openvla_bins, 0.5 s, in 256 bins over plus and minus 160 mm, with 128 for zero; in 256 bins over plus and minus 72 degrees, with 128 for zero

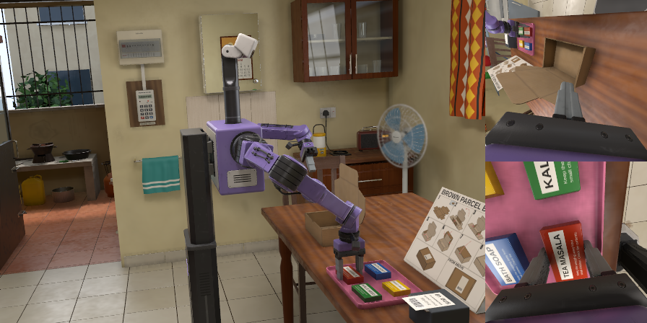R 363 382 1688, 5 98 17, -97 9 -21, 60. L 322 35 2304, 15 82 -55, -7 57 82, 0. Base. Camera 1476, -6 -98 -18

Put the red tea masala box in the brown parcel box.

127 115 125 128 128 128 148 128 128 128 128 128 128 0 128 128 128
